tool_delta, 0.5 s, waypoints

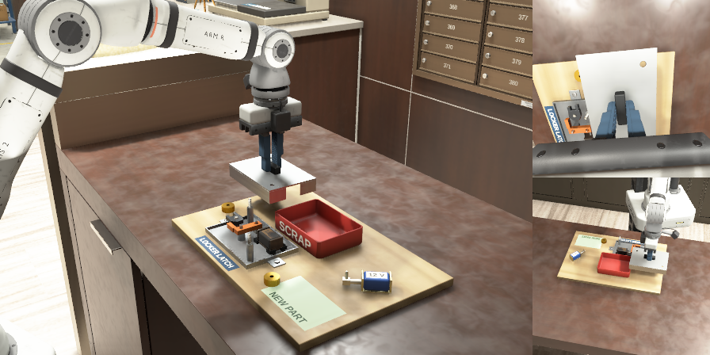R 1 449 1081, -1 100 -1, 85 1 52, 13. Camera 560, -1 40 91, 100 2 0

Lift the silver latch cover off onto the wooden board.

R513515554499500500487
